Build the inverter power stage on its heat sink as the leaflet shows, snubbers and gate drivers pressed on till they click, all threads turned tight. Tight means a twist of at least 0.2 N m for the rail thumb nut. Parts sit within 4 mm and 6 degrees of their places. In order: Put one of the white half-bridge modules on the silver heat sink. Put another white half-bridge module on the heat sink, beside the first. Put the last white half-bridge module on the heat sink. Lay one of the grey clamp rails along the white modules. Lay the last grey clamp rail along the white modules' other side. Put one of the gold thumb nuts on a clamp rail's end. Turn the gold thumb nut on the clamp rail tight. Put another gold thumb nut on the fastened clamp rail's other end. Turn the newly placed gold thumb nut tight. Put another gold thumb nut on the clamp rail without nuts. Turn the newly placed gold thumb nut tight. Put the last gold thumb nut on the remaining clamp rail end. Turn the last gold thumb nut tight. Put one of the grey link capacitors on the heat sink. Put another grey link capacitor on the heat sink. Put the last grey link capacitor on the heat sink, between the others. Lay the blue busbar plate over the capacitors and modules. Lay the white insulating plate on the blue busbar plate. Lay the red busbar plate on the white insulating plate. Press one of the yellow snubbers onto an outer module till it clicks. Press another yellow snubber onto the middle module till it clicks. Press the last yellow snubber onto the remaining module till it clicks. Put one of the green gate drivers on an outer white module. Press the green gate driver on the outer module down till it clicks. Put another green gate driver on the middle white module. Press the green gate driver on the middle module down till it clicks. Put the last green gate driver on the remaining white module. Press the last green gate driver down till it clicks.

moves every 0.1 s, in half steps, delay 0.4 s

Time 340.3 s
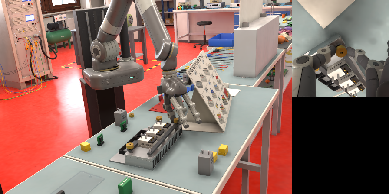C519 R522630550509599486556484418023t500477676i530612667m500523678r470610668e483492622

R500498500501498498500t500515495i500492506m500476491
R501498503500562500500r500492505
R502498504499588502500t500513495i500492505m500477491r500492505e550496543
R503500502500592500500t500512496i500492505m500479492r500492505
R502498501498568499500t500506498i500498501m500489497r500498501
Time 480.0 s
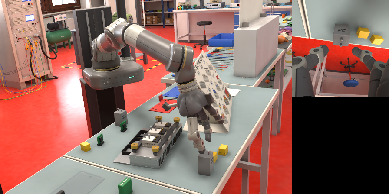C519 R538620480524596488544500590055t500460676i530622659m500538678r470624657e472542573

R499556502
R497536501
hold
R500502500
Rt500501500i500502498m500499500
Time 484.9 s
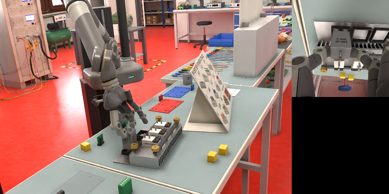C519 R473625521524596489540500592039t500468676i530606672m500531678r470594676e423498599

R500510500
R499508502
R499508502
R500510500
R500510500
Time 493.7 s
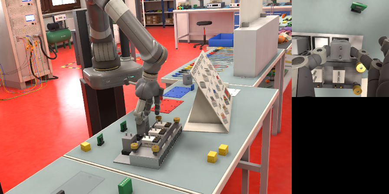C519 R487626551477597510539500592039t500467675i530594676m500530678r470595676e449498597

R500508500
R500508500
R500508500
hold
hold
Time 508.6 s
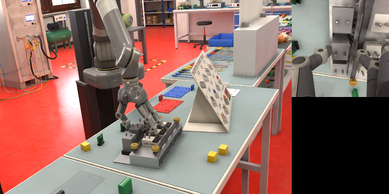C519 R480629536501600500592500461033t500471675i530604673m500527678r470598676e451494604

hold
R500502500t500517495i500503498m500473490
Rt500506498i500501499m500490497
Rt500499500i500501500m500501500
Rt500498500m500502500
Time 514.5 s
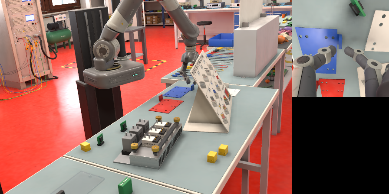C519 R558637691500600500585500447017t500479676i530625657m500519678r470624657e503494656

hold
Rt500504500m500496500
Rt500505500m500495500
Rt500505500m500495500
Rt500505500m500495500
Rt500505500m500495500
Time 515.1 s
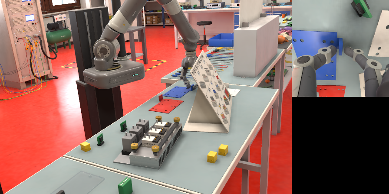C519 R558641691500600500585500447016t500479676i530625657m500519678r470624657e506496657

Rt500501500m500498499
Rt500511495i500497503m500481491r500497503
Rt500523488i500493506m500464479r500493506
Rt500531481i500493506m500454468r500493506
Rt500530482i500492506r500492506
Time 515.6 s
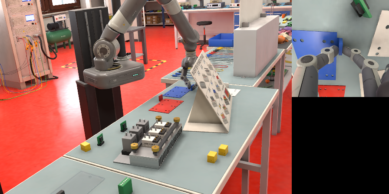C519 R558641691500600500585500447005t500485676i530625657m500513679r470624657e506496657

Rt500531482i500492506m500455469r500492506
Ri500492506r500492506
Rt500530483i500492505r500492505
R498496499i500492505r500492505
R498482496500502500500i500492505r500494504
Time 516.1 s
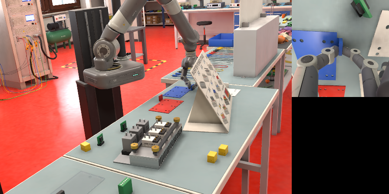C519 R558641691500600500585500447001t500487675i530615665m500511677r470614665e506496657

R496464492500508500500i500492505r500494504
R482454476500524500500
R467450459500542500500r500499500
R456456439502558501500
R449464425501566503500
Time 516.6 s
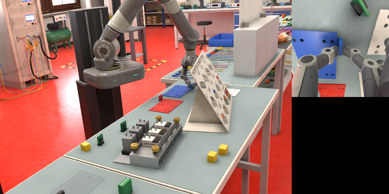C519 R558637690501600500583499444001t500487675i530602673m500511677r470604673e502493656

R446472418501568503500r500497501
R445476417499568502500
R444482414498566503500r500496502
R444484414501562503500r500495502
R445486413501560503500
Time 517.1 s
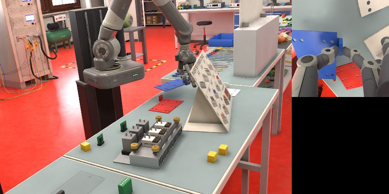C519 R546626673501600500542500409001t500487675i530599675m500511677r470601673e483483655

R445486413499558502500
R447488414499554502500
R448490412501552503500
R446490411501550503500
R446490411499548502500
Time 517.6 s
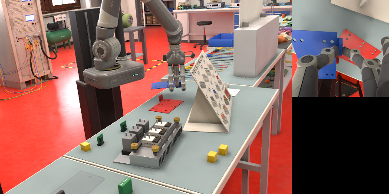C519 R530622649500600500482500402001t500487675i530599675m500511677r470595676e467477655

R448490412499546502500
R449490411501544503500
R450490409501542503500
R450490409499540502500
R451490412499538502500
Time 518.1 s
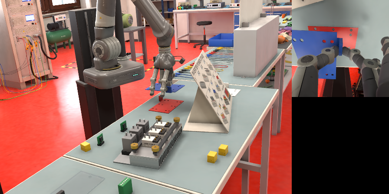C519 R515619624499600501438500422001t500487675i530599675m500511677r470595676e458476654

R452488410499536502500
R451488407501536503500
R453488408501534503500
R453488408500532500500
R453488408500532500500
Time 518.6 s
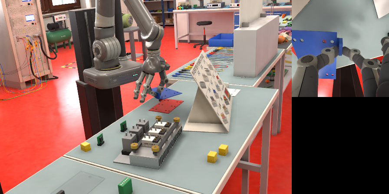C519 R502617599499600502413500451001t500487675i530599675m500511677r470595676e457476649

R455488409499530502500
R456486408499530502500
R456486408500530500500
R456486408500530500500
R456486408500530500500
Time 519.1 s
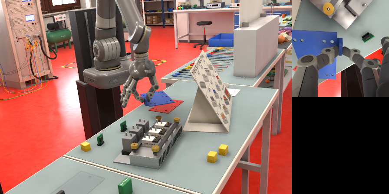C519 R488613573499600503402499482001t500487675i530599675m500511677r470595676e459478639

R459486407500530500500e502522443
R457490406500532500500
R459496407498534499500
R467508420498534499500
R473522436500530500500
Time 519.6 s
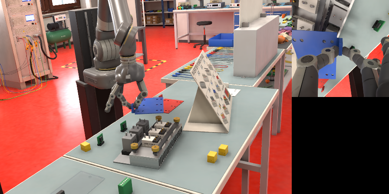C519 R476610547499600504401499511001t500487675i530599675m500511677r470595676e462484624

R482532462500518500500
R494534484498508499500
R499520497
hold
hold
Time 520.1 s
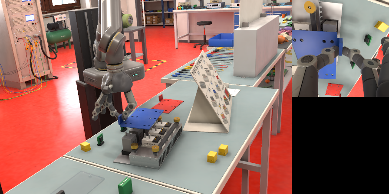C519 R467614527500600505408498538001t500487675i530599675m500511677r470595676e464493608

hold
hold
hold
R503498502
hold
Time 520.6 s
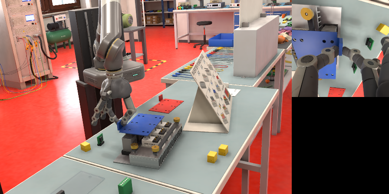C519 R467617527500600504408499539001t500487675i530599675m500511677r470595676e465494607

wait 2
R500500500
R500504500499500497500
R501506498501498496500
R500508500
R500508500
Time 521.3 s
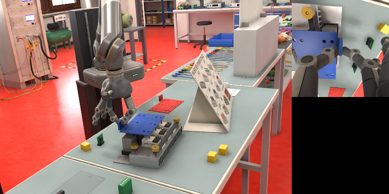C519 R468616527500600504408499539001t500487675i530599675m500511677r470595676e465494607

R500510500
R498510499
R500508500
R500508500
R500508500
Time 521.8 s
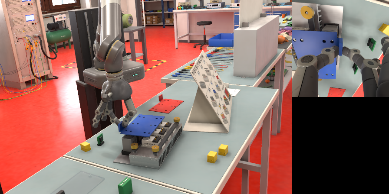C519 R468619527502600504408500538001t500487675i530599675m500511677r470595676e464495606

R500508500
R499508502
R499508502
hold
hold
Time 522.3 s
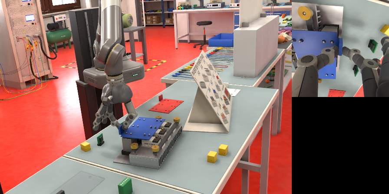C519 R468622527502600504408500538001t500487675i530599675m500511677r470595676e465496605

R500502500t500523488m500464479
Rt500508497m500487495
R500504500t500499500m500501500
Rt500498500m500502500
R500504500500500500500t500497500m500502500
Rt500497500m500502500
Rt500497500m500502500
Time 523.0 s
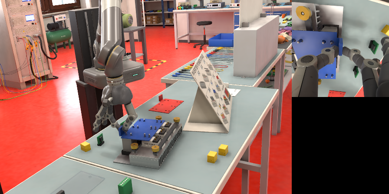C519 R468623527502600504408500538002t500486675i530599675m500512678r470595676e465496604

Rt500499500
Rt500498500i500512492m500502500r500514492
Ri500519488m500502500r500520489
Ri500519487r500520488
R500498500t500499500i500513490r500516489
R500492500t500497500m500502500r500511492
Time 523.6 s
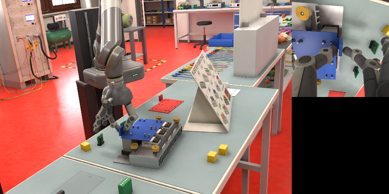C519 R468623527502600504408500538010t500482675i530599675m500516678r470595676e465496604

R503470502500496500500i500505496r500507494
R512446511500490500500
R538430530500468500500i500505496m500501500r500503498
R563424550500446500500r500505496
R577426564500434500500r500503497
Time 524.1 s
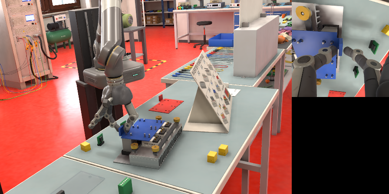C519 R468622527502600504407500538015t500480675i530619662m500518678r470623659e465495606

R585432571502430501500i500502498
R585438574502430501500
R587442575500432500500r500503497
R586446580500432500500
R588448581503434499500
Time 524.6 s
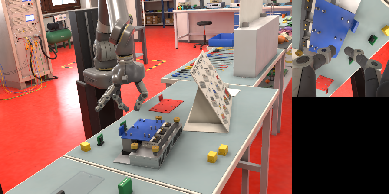C519 R483602539501600503400501495018t500478675i530623659m500519678r470624658e463484623

R588452581503436499500
R587454582503436499500
R586458587503436499500
R589462586501436498500
R588466588500436500500
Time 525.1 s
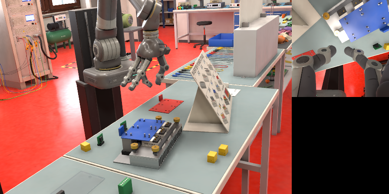C519 R507587561498600502424500435018t500478675i530623659m500519678r470622659e461479639

R586470591500438500500
R587476592501438498500
R585480593503438499500
R583486595503438499500
R584492597501436498500
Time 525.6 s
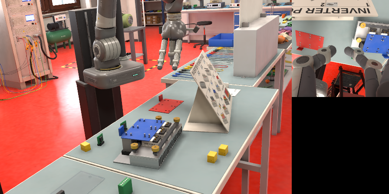C519 R531576585497600500478499403018t500478675i530623659m500520678r470622659e462477647

R583498599501436498500
R580504600501434498500
R578514598501434498500
R578520598502434497500
R576528599504430498500
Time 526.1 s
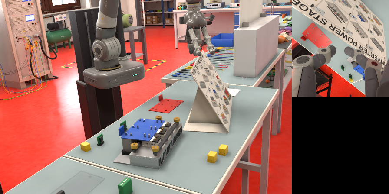C519 R555571612497600499539500408018t500478675i530623659m500520678r470622659e469478648

R571536598503428499500e562528486
R570544597501428498500e567532487
R566552595501428498500
R563562593501428498500
R561570589502426497500
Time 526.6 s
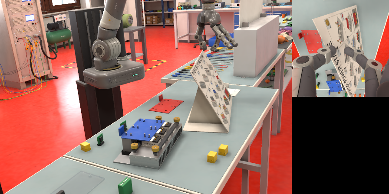C519 R577577640498600499588501452018t500478675i530623659m500520678r470622659e484484645

R556576586502426497500
R551584582501426498500
R546592574501428498500
R542600567501430498500
R534604557501438498500
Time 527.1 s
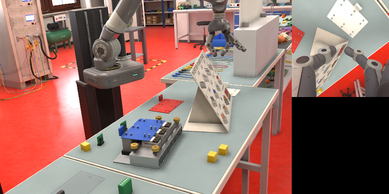C519 R595593667499600499598501522018t500478675i530623659m500520678r470622659e505497645

R526606547501448498500
R517590528501466498500
R508568513501482498500
R502536501
R501512498
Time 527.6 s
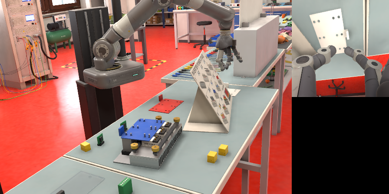C519 R606620686499600500564501577018t500478675i530623659m500520678r470622659e524517650

R499500497
R498500499501500498500
hold
hold
hold
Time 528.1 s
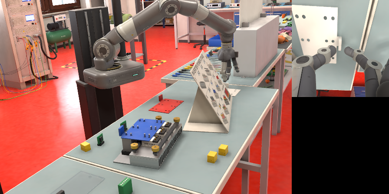C519 R608633689499600500553501585018t500478675i530623659m500520678r470622659e528522651

hold
hold
R498500499
hold
R498498499
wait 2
R498518499t500501500i500502498m500497499r500502498
R498536499t500506498i500499500m500490496r500499500
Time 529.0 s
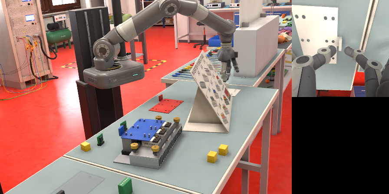C519 R608633689500600500553500585018t500478675i530623659m500520678r470622659e527521650

R498540499t500502500i500502498m500496499r500502498
R500532500t500506498i500500499m500491497r500501499
R500516500t500498501i500505496m500506502r500505496
R500504500m500507503
Ri500505496
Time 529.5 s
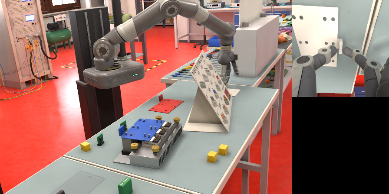C519 R608639689500600500553500585009t500481675i530619662m500514676r470619662e529524650

Rt500503501i500504496m500497501r500504497
hold
Rt500504500m500494499
Rt500505500i500501499m500494500
Rt500499500m500495500
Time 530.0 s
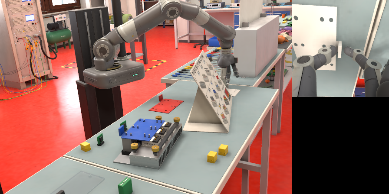C519 R608641689500600500553500585015t500480676i530623659m500518679r470623659e530525650

Rt500501499m500499499
Rt500513494i500496503m500482490r500496503
Rt500525487i500493506m500466479r500493506
Rt500532482i500492506m500456470r500492506
Ri500492506r500492506
Ri500492506r500492506
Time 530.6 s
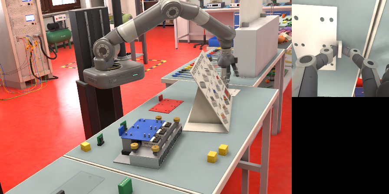C519 R608641689500600500553500585005t500483676i530625657m500512678r470624657e530525650

Ri500492505r500492505
Ri500492505r500492505
Ri500492505r500492505
Ri500492504r500492505
R498490499i500492504r500492504
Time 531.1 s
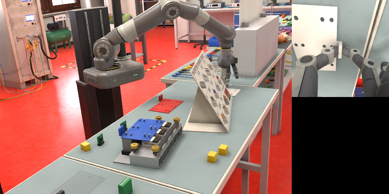C519 R608641689500600500553500585001t500486675i530613666m500510677r470612666e530525650

R497472501i500493504r500491504
R499450502e487478498
R498432503i500495503r500496502e483472500
R493418507499504502500e476462503
R484406513499508502500e470454509
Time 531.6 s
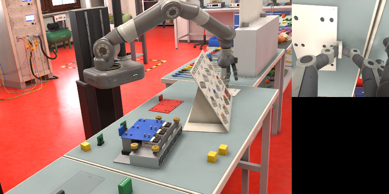C519 R608639689500600500553500585001t500486675i530600673m500510677r470600674e529524650

R467420521500522500500e463448512
R440454532500544500500e458444513
R425488529499560502500
R424516516499568502500
R427532501500572500500
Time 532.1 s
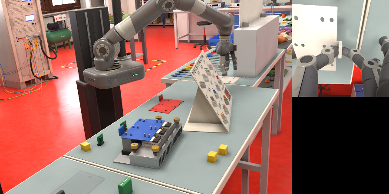C519 R605618692500600500558500582001t500486675i530595676m500510677r470595676e521512651

R429534491500574500500
R432530483502572501500
R436526476502572501500
R437522468499572502500
R437518465499572502500
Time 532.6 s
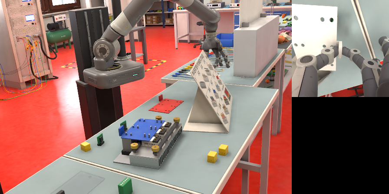C519 R585620696501600500594499533001t500486675i530595676m500510677r470594676e509499654

R437514460500572500500
R439512454500572500500
R440508450500572500500
R439506447500572500500
R440502443499572502500
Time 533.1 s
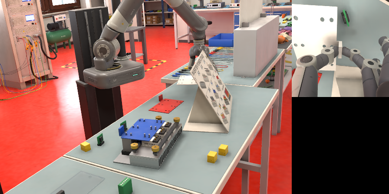C519 R567627688501600499593499464001t500486675i530595676m500510677r470594676e499491656

R440498438499572502500
R439496433500570500500
R440494428500570500500
R439492423499572502500
R440490421499570502500
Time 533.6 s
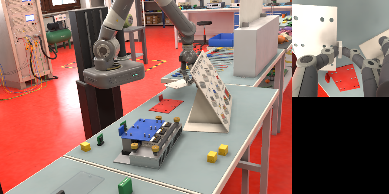C519 R550628673501600499547498412001t500486675i530595676m500510677r470594676e486484657

R441486419499568502500
R440484417499566502500
R441484415499564502500
R443484416499560502500
R446484416499558502500
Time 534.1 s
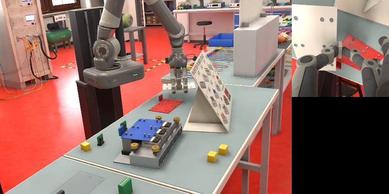C519 R533626652500600498480498402001t500486674i530595676m500510677r470594676e472478656

R446482411499556502500
R449480411499552502500
R448482412499550502500
R449482411497548501500
R452480410497546501500
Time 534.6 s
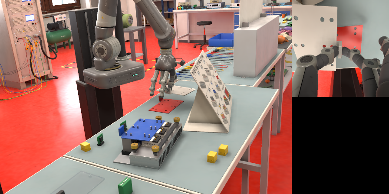C519 R517622628499600499427498431001t500486674i530595676m500510677r470594676e461476654

R453480408499544502500
R453482408499540502500
R453484408499538502500
R453484408499536502500
R456484408499534502500
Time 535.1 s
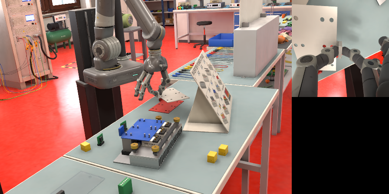C519 R504617606498600500405498469001t500486674i530595676m500510677r470594676e457476652

R457486406499534502500
R457488406497530501500
R457490406497528501500
R454494407499526502500
R455498405500522500500
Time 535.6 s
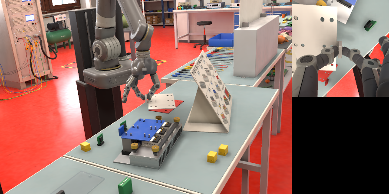C519 R490612578497600501400497509001t500486674i530595676m500510677r470594676e461478642

R461504411498518499500
R466510422497514501500
R474518442497508501500
R486526464
R494522484498502499500
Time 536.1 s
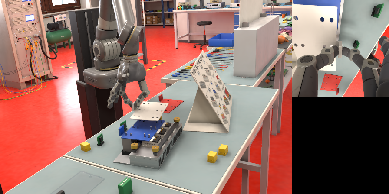C519 R477611551497600502406497534001t500486674i530595676m500510677r470594676e467484627

hold
R500500500
hold
hold
hold
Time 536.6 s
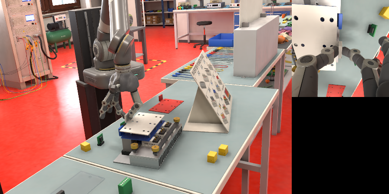C519 R472616539497600502408497539001t500486674i530595676m500510677r470594676e469488618

hold
R501502498497500498500
R504506498496500495500
R503508499
R500510500
R500510500
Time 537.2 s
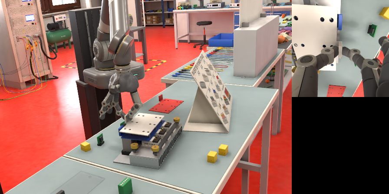C519 R473617539498600500408498539001t500486674i530595676m500510677r470594676e469488618

R500510500
R499510502
R499510502
R500510500
R500508500
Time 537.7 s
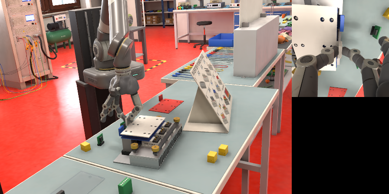C519 R473619539499600500408499539001t500486674i530595676m500510677r470594676e469489617

R500504500
hold
hold
R500502500t500515493m500476488
Rt500499500m500499500
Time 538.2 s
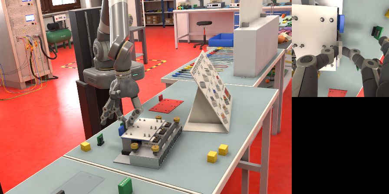C519 R473622539499600500408499539001t500486674i530595676m500510677r470594676e470490616

Rt500498500m500501500
Rt500498500m500502500
Rt500498500m500502500
hold
Rt500498500
hold
